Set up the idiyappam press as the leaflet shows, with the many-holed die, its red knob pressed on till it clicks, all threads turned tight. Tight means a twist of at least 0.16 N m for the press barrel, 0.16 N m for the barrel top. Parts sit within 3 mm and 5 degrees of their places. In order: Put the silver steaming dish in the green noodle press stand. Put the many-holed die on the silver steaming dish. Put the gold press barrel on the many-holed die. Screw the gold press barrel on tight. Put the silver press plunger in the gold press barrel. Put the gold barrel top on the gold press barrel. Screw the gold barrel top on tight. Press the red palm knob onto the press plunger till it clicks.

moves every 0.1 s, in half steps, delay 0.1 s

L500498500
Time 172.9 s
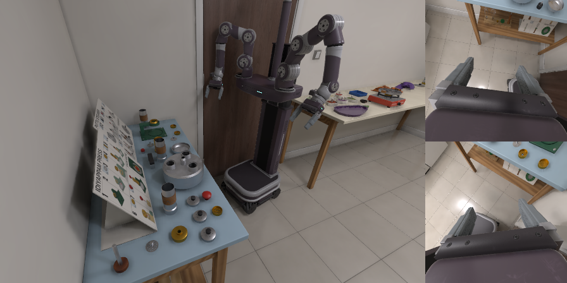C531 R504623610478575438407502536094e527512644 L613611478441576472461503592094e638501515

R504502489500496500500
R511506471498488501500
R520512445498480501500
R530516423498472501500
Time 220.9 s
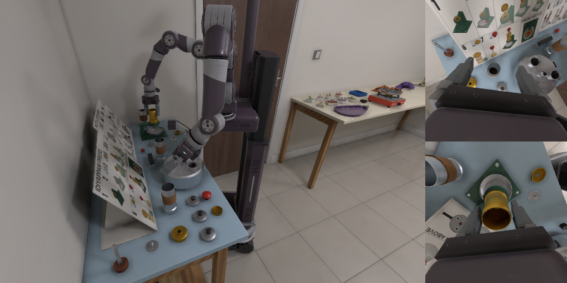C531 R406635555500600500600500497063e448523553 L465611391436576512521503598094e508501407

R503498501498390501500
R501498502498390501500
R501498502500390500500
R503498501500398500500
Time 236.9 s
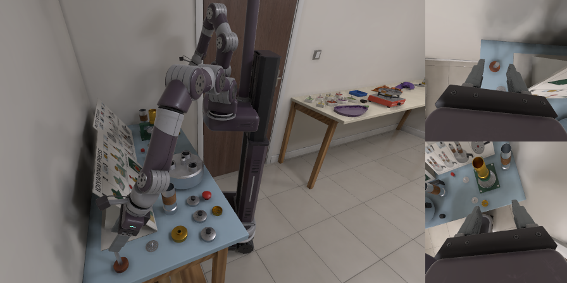C531 R453593584446583484472500596067e508491559 L434637334447583484472500596050e485535385

L475548502
L483552501
L492542501
L498526501
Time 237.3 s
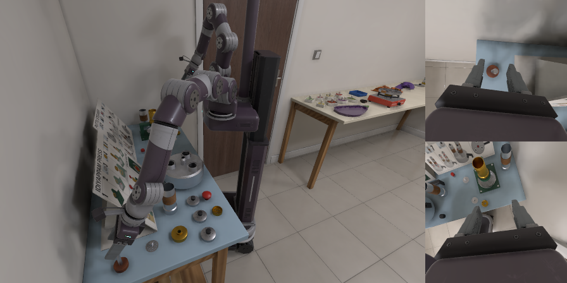C531 R453593584446583484472500596067e508491559 L429648335446583485472499596050e482545384

L503512501
L503504503
L501500502
hold
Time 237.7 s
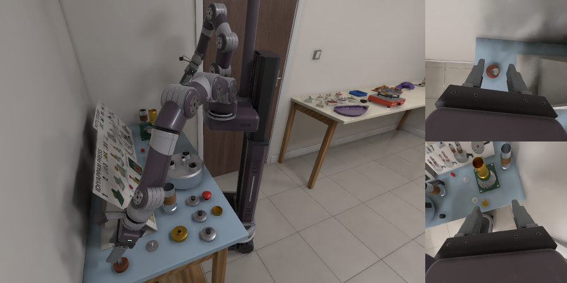C531 R453593584446583484472500596067e508491559 L430651335446583485472500596050e481549383

hold
hold
L501496502500500500460
L501496502500500500460
L501498502500500500460
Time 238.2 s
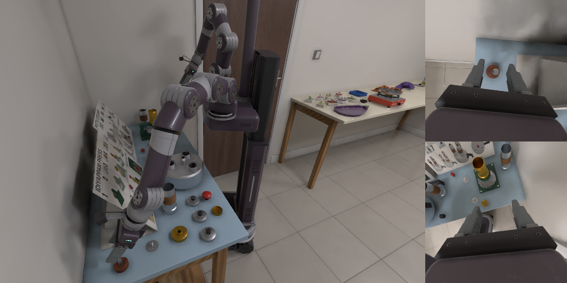C531 R453593584446583484472500596067e508491559 L429651335446583485472499596044e481549383

L501498502500500500487
hold
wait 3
L505476502
L512450503500502500500
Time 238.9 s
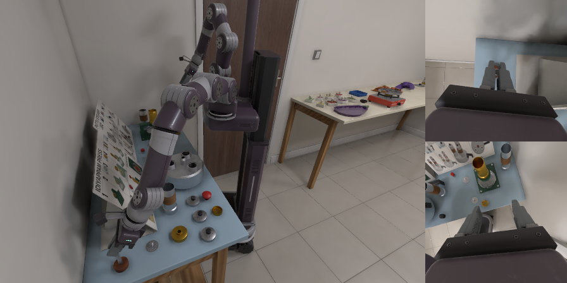C531 R453593584446583484472500596067e508491559 L429651335446583485472499596011e481549383

L530426509500510500500
L546410515500518500500
L557402516500522500500
L560404522500524500500
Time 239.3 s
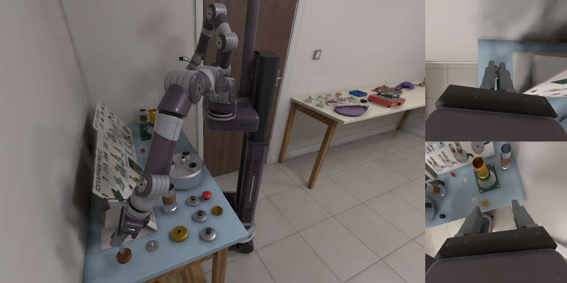C531 R453593584446583484472500596067e508491559 L435637336445583488478500598011e486536385

L553408536502526499500
L541414554502528499500
L524430579502530499500
L505450601502530499500
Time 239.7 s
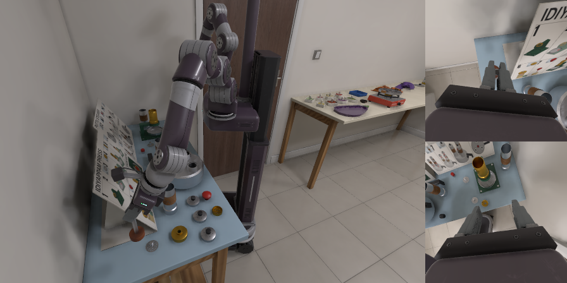C531 R453593584446583484472500596067e508491559 L446617343444583498496500600011e494519390

L488470610502528499500
L476486613502524499500
L471496613500522500500
L471496613501524502500
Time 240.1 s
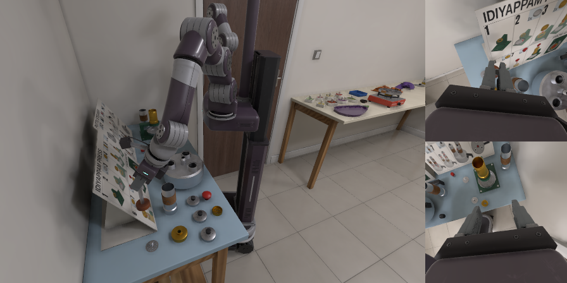C531 R453593584446583484472500596067e508491559 L444610365445583508515500599011e493508400

L471496613503524501500
L470496614502522499500
L471498613502522499500
L471498613503522501500
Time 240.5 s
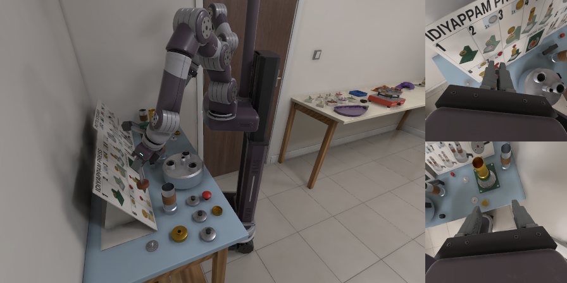C531 R453593584446583484472500596067e508491559 L439610386447583516529500596011e488503410

L471496611501522502500
L471496611501524502500
L471496613503524501500
L473496612503522501500
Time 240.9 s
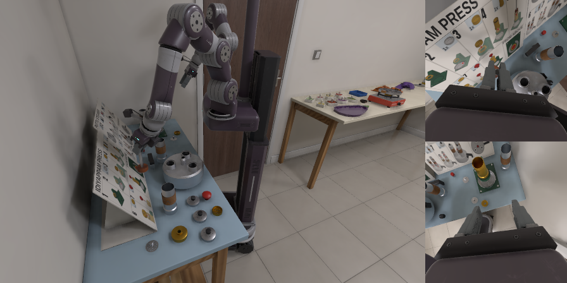C531 R453593584446583484472500596067e508491559 L431610413450583526546500589011e483500420

L473496612501522502500
L473496612500522500500
L473496612502522499500
L473496612503522501500e472498550
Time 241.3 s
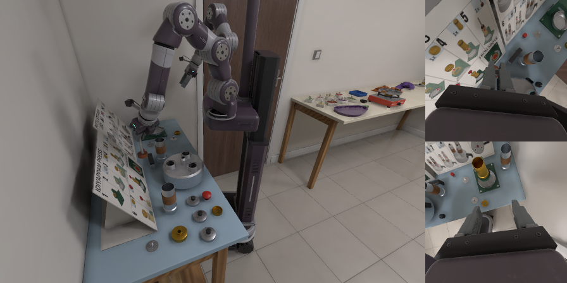C531 R453593584446583484472500596067e508491559 L425610437456583533560500580011e477499432

L472496611503522501500e472500552
L474494610501522502500e475504553
L478492613501522502500e480504555
Re502500499 L479490612503522501500e480502555
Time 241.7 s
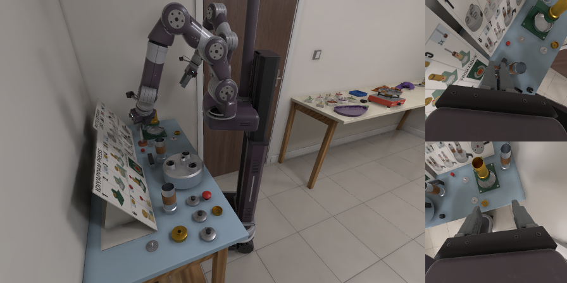C531 R453593585446583484472500596067e508491559 L419610460462583540572500569011e471499443

L481490611503522501500
L484488612503522501500
L487486613503522501500
L488484612500522500500
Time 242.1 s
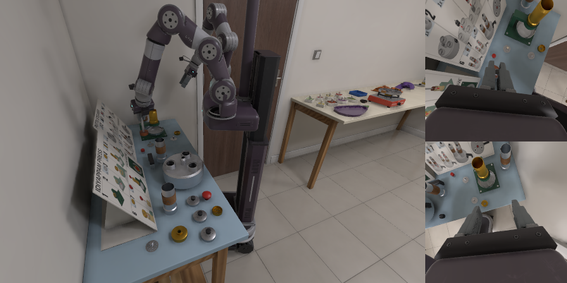C531 R453593585446583484472500596067e508491559 L415609481468583545581500559011e467499455

L488482610501522502500
L488482610503522501500
L489484610503522501500
L489484610503522501500
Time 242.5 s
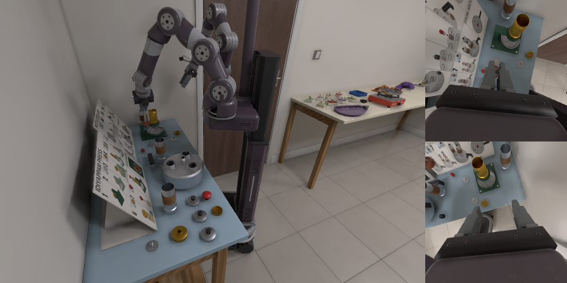C531 R453593585446583484472500596067e508491559 L411605508476583550590500543011e465501467

L488482610502522499500
L489482608500522500500
L491484598501520502500
L493486582503516501500
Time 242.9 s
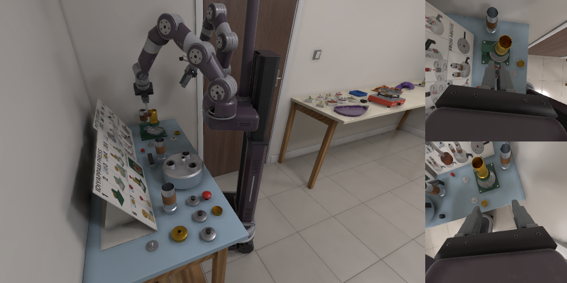C531 R453593585446583484472500596067e508491559 L409603532486583553596499528011e462506479

L496490554503510501500
L498492529501506502500
L502494514
L501494506
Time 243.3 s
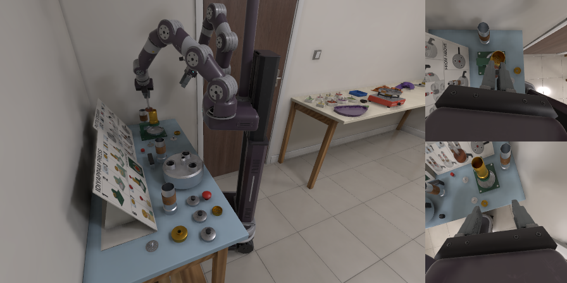C531 R453593585446583484472500596067e508491559 L407601545490583555598499519011e460510485

hold
hold
hold
hold
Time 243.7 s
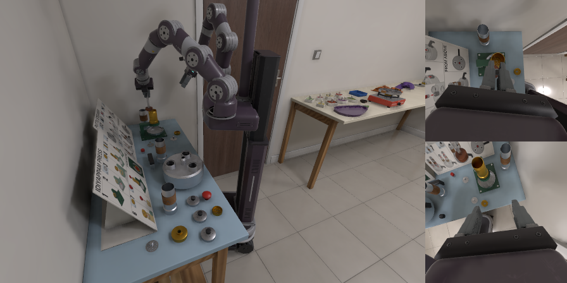C531 R453593585446583484472500596067e508491559 L407601546490583555598500519011e460511485

hold
L504498494
L503498492
hold
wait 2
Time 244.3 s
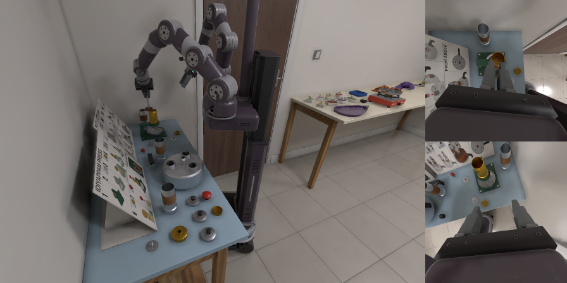C531 R453593585446583484472500596067e508491559 L407601546490583555598500519011e460510485

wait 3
L504500518503502501500
L506504539504502500500
L507508551504500500500
L508510553507500501500
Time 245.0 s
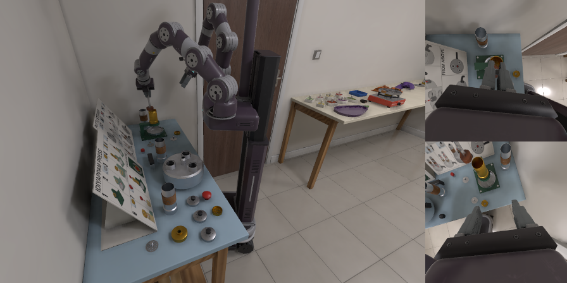C531 R453593585446583484472500596067e508491559 L408602551490582556598499518011e460512487

L507512536
L504512514
L503508501
L501502497
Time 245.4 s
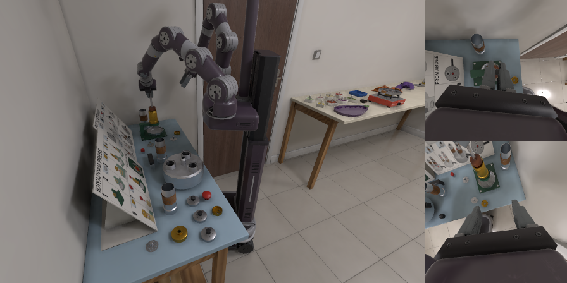C531 R453593585446583484472500596067e508491559 L408605558490581558598499518011e459516491

hold
hold
hold
hold
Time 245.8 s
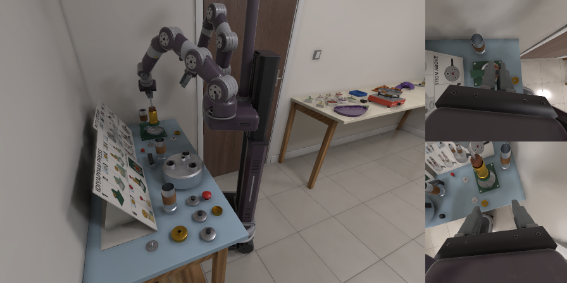C531 R453593585446583484472500596067e508491559 L408606558490581558598499518011e459517492

L503500497
L502502499
L502504499
L502506499
L503506497
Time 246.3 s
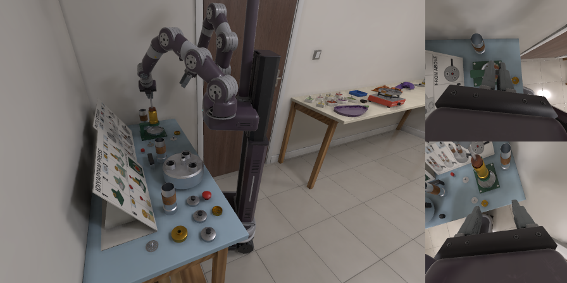C531 R453593585446583484472500596067e508491559 L408607558490581558598499518011e459517492

L503506497
L503506497
L502508499
L502506499
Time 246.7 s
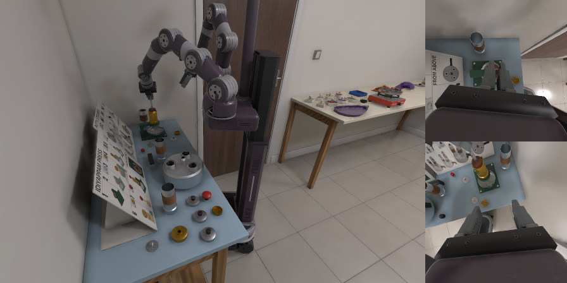C531 R453593585446583484472500596067e508491559 L408608558490581558598499518011e458518492

hold
hold
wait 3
L502496499
hold
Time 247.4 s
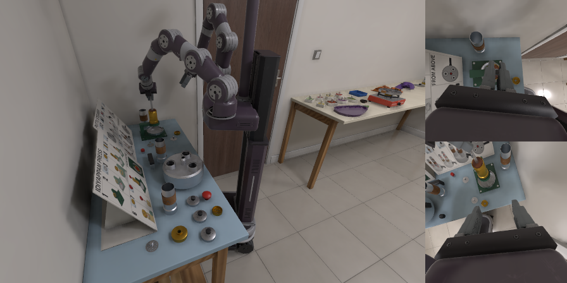C531 R453593585446583484472500596067e508491559 L408610558490581558598499518011e458519492

hold
L502514499
L502532499
L502544499
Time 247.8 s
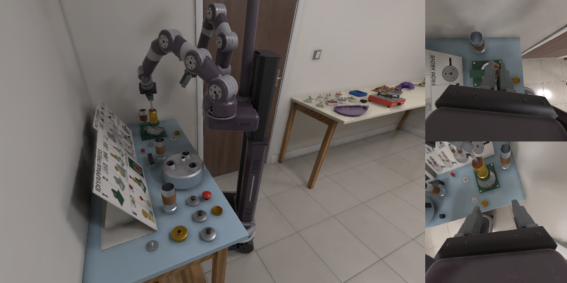C531 R453593585446583484472500596067e508491559 L408611558490581558598499518011e458520493

L502544499
L502534499
L502520499
L502508499
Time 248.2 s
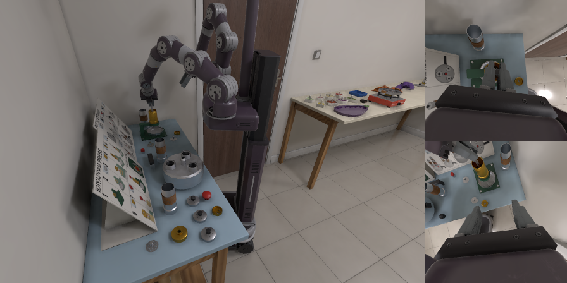C531 R452593585446583484472500596067e508491559 L408620558490581558598499518011e455526494

L502504499
hold
hold
hold
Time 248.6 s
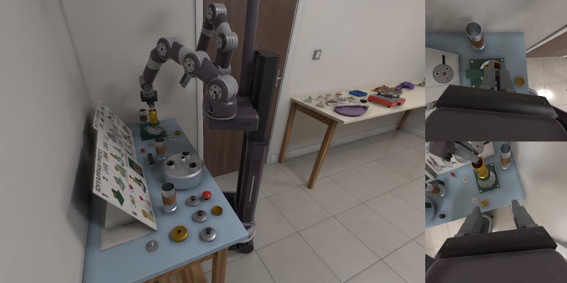C531 R453593585446583484472500596067e508491559 L408622558490581558598499518011e455527495

L502500499
L502504499
L502506499
L502498499
hold
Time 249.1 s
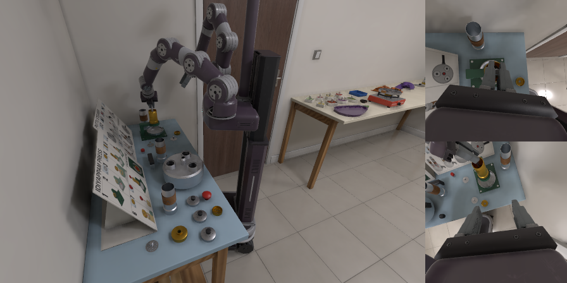C531 R453593585446583484472500596067e508491559 L408623558490581558598499518011e455528495

hold
hold
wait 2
L502498499500500500523
hold
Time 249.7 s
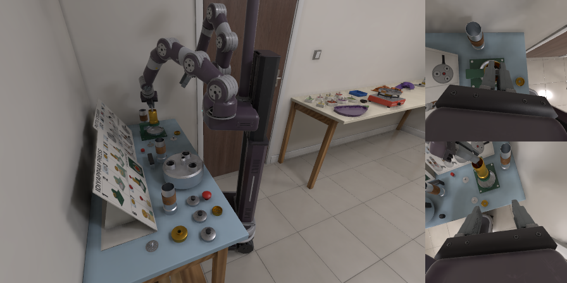C531 R453593585446583484472500596067e508491559 L408623558490581558598499518011e455527495

hold
hold
hold
hold
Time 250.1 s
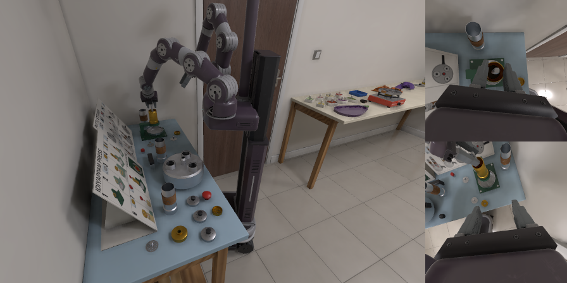C531 R453593585446583484472500596067e508491559 L408623558490581558598499518034e455528495

R490502493503494497500 L504480489
R475506489506488493500e475494518 L507460477e504482494
R460512483510480489500e460492524 L518454451500496500500e519448468
R449516479513474485500e473500514 L529458426500492500500e523432459
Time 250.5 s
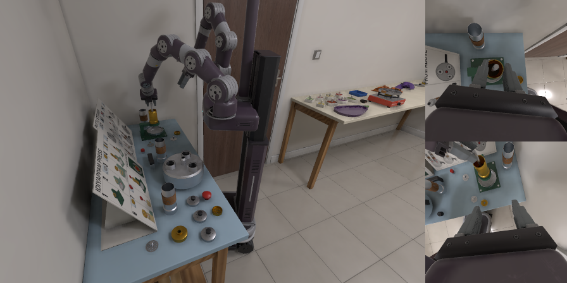C531 R449595583451585483466499594067e505490561 L409618555490581558598499518034e456524493

R443516475513472485500e440500518 L535464410500488500500e515460474
R441516476513472485500e461494515 L540472402499488498500e528440450
R439516477515472485500 L541476401497486499500
R440516478515472485513 L541480401497486499500
